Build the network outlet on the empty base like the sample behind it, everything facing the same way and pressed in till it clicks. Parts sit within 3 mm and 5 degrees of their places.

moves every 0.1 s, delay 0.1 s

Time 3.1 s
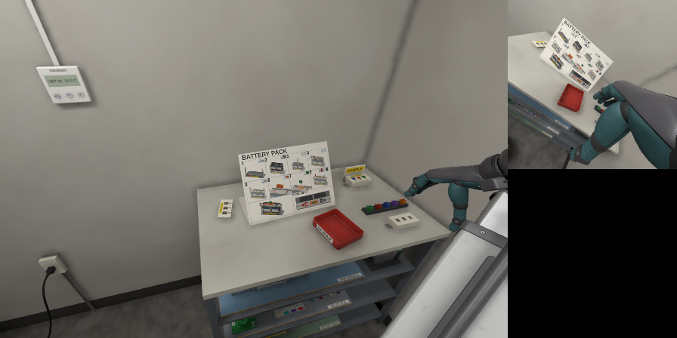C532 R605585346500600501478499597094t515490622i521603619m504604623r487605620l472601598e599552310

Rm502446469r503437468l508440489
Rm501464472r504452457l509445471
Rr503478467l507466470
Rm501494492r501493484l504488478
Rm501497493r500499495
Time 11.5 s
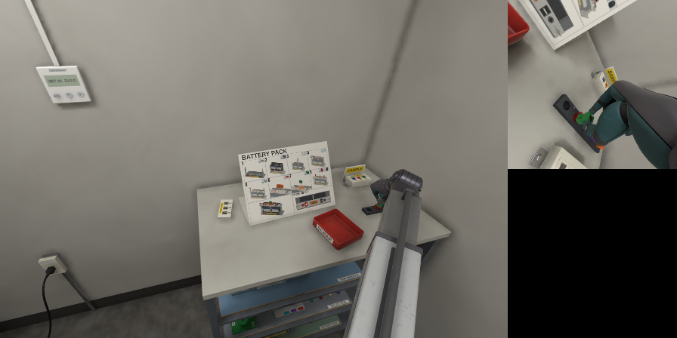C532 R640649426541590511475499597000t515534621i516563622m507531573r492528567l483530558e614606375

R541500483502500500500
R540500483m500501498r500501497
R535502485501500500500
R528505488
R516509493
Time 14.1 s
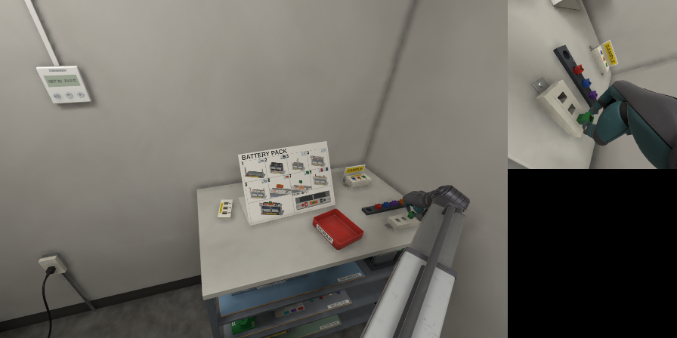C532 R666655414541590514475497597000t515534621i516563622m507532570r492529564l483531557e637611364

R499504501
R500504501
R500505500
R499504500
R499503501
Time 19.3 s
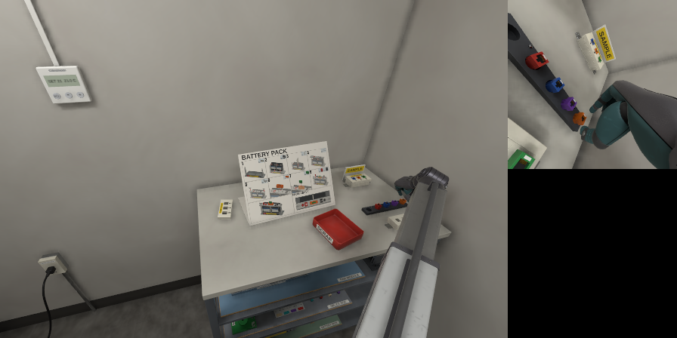C532 R674656440544589511475500597014t515524622i515570623m506536586r492531578l482532570e644611390

R500511502t500505500i501495500
R500507501t500505500
R499504500t500505500i500496500
Rt500505500i500496500
Ri500495499
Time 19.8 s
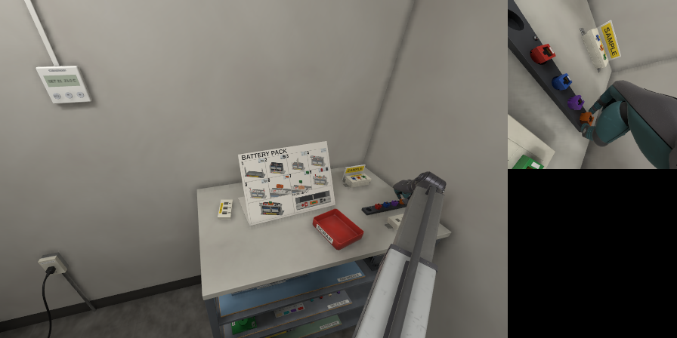C532 R674661441545589511475500597006t515530622i516565623m506536586r492531578l482532570e645616391

Rt500504500i501495499
Rt500504498
Rt501512496i502490498m500499497r500499497l501500498
Rt502519492i503483495m500498496r500499496l501499496
Rt502519492i503481494m500498496l502499496
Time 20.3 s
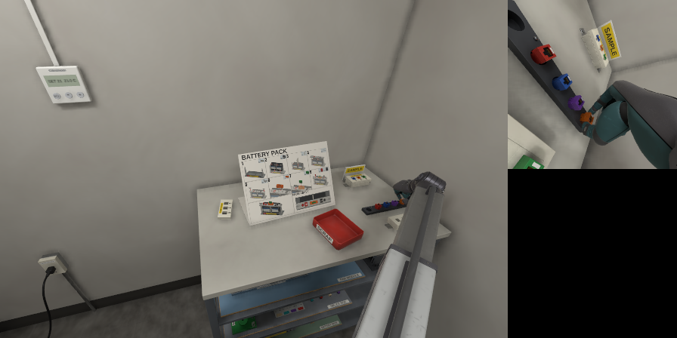C532 R674661441545589511475500597002t515533622i516563622m506536585r492531577l482532569e645616391

Rt502518493i502480494m500498496r500499496l502499496
Rm500498496r500499496l502499496
R500499501m500499496r500499496l501499496
R500493501m501499496r500499496l501499496
R499486500m501499496r500499496l500500497
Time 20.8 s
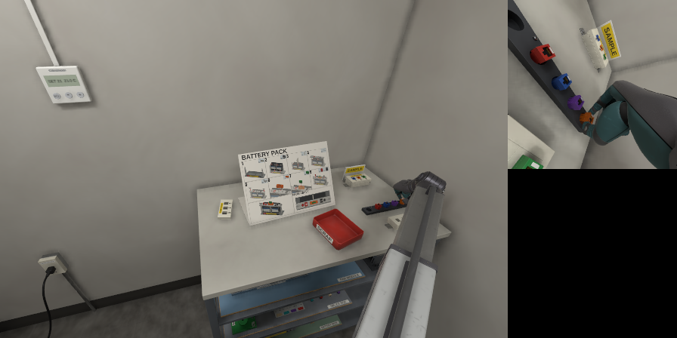C532 R674660441545589511475500597000t515533621i516562622m506533579r492529572l484530563e645616391

R496477495t503518493m500499496r500499496l500500497
R492471488m500499496r500499496
R485479476501500500500m500499496r500499496l500500498
R480490465
R477496460501500501500m500500497r500500497l500501499
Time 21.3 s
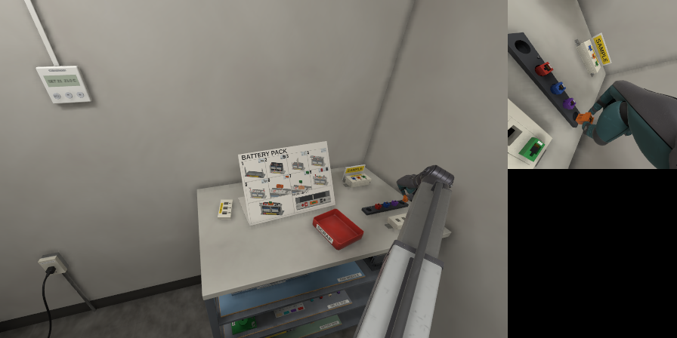C532 R670649433545589512475499597000t516533622i516562622m507532573r492528567l483530558e641606385

R477500460502500501500
R479503463
R481505469m500501499r500501498l501500500
R489508482500500501500
R496511494
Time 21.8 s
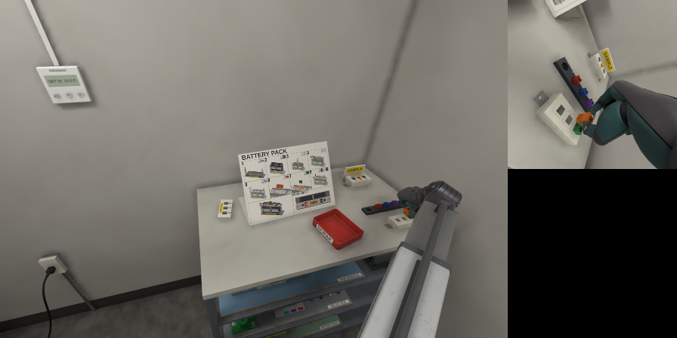C532 R659650413544589515475497597000t516533622i516562622m507532570r492528565l483531557e629608364

R499508500
hold
R500500501
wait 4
R499501501
R500502501498501499500
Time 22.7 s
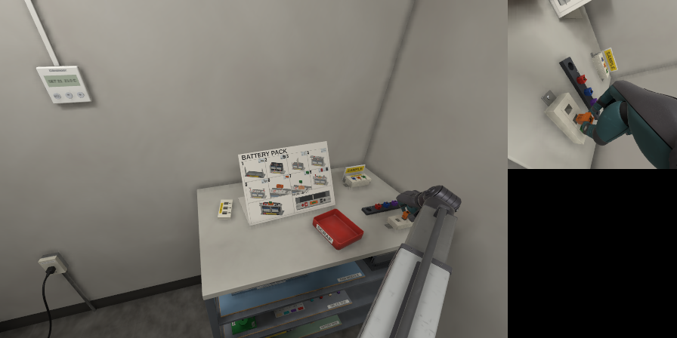C532 R658653413543589515475496597000t516533622i516562622m507533570r492529565l483531557e629610362

R500503501
R499503502
R499502501
R499502501
R499502501
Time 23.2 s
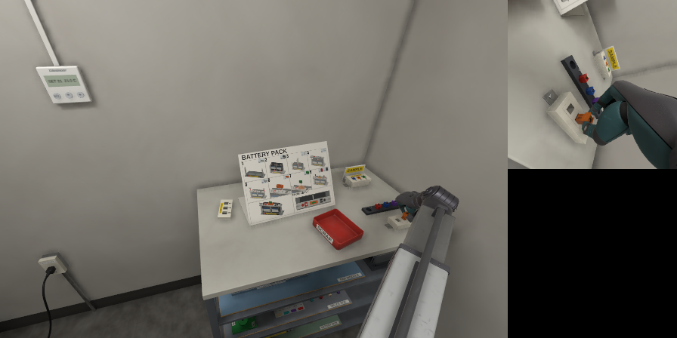C532 R659654413544589513476498597000t516533622i516562622m507533570r492529565l483531557e628611363

R499502501
R499503501
R500504501
R500504500
R499504500
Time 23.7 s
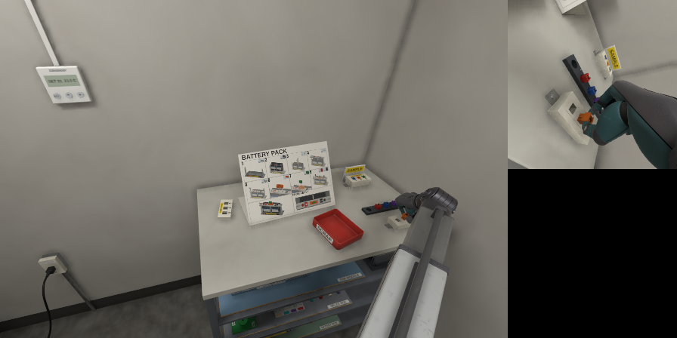C532 R659656413544589513476498597000t516533622i516562622m507533570r492529565l483531557e628612363

R499505501
R499505501
R499503501
hold
hold
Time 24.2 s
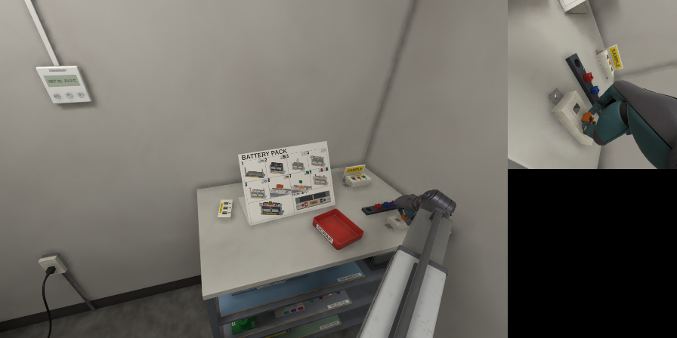C532 R658658413544589513476498597000t516533622i516562622m507533570r492529565l483531557e628614363

R500501500t501514495i502485496
Rt501505499i501495499
Rt500499500i500501500r500500501
R499500501r500500501
Rt500499500r500500499
R500499501t500499500i499500500r500500499
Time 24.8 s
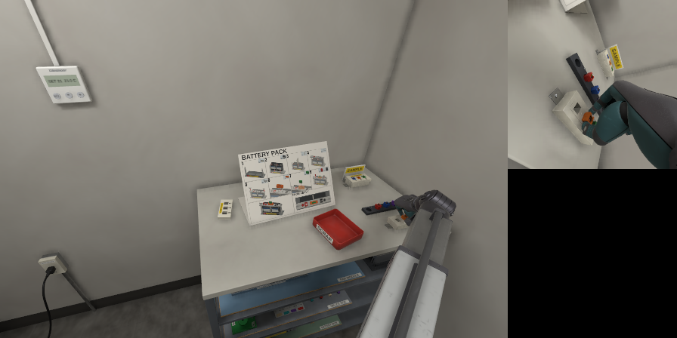C532 R659658413544589513476498597002t516532622i516564622m507533570r493529566l484531557e628615362

R500493501t500497500i499502501
R499488502t500493500i499507501m500500504r500500503l500500502
R496489508m500501505r499501505l499500508
R494494515499500500500i500504500m499502511r499501505l499500507
R495500515t499499500m500501506l499501509
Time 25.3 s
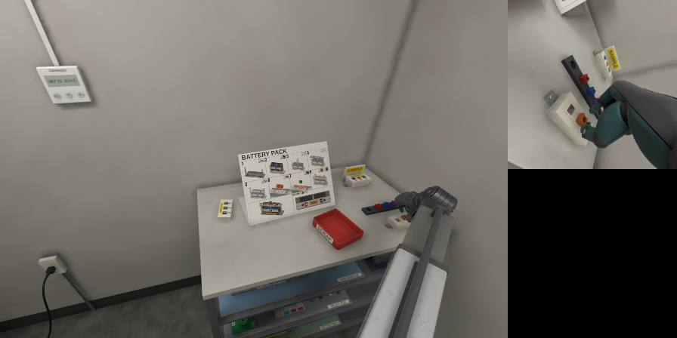C532 R658654414544589513476498597011t516526622i515569623m507533573r493529568l483530559e628611364

R496505511m500501504r500501503l500502507
R498507505m500501503r500501503
R499507502r499501503l501501503
R499506501m500501503r499501503l500501502
R499507501m500501503r499501503l500501502
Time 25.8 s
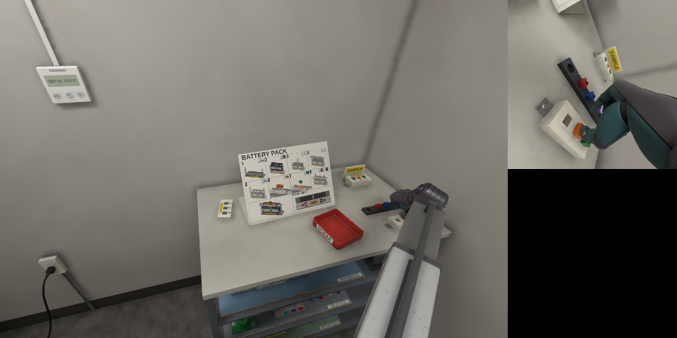C532 R657656419544589512476499597013t514525622i515570623m507535581r492531575l482532568e627613368

R500509501t503499500m500501503
R501510501t505499501
R501509501m499501502l501500501
Rt509497502m500501502
R502508502t510497502
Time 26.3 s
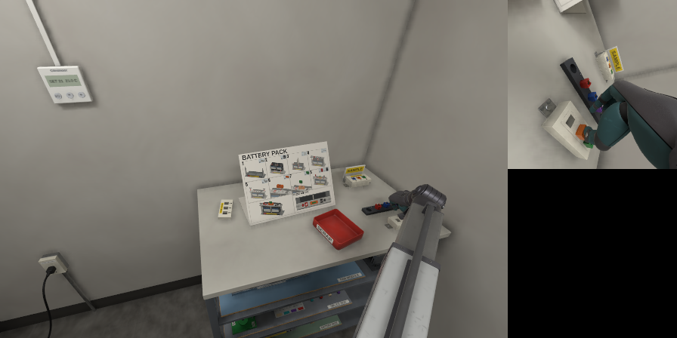C532 R656657419545589511476500597012t509526620i515570623m507536585r491532578l481532570e627614369

Rt512497503m500500501
Rt513497503
Rt514496503
Rt515496502
R502511501t515496502
R502512501
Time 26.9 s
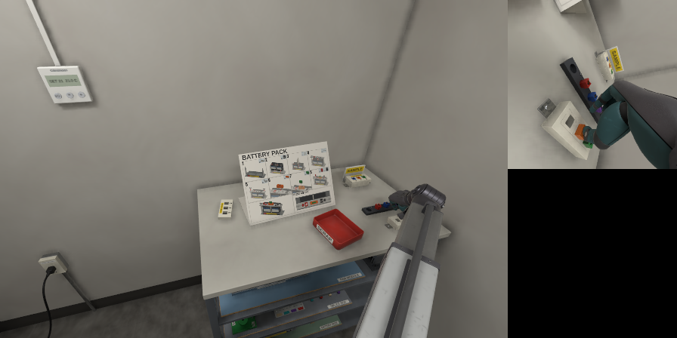C532 R657657419545588511476500597013t511526621i515570623m506536587r491532578l481532571e627614369

R502512501t517495502
hold
Rt519494502
Rt520494502
Rt521494502
Rt522493502
R502511501
R502507501t523493502
R501501502t524493502
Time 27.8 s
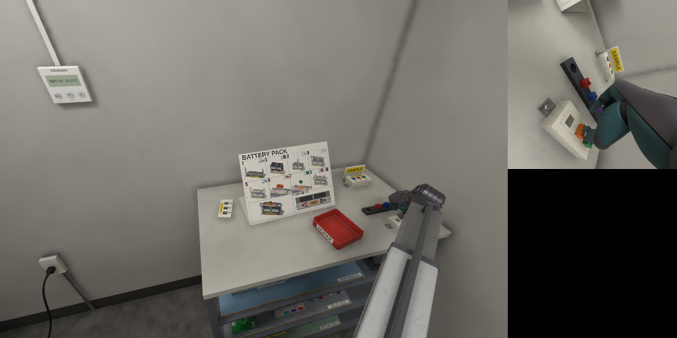C532 R657657419546588511476500597013t512526621i515570623m506536587r491532578l481532571e627614369

R498494509
R493489518t521493501
R488491528500500501500t516498499
R485497533t514504498
R489500528500500501500t491506499
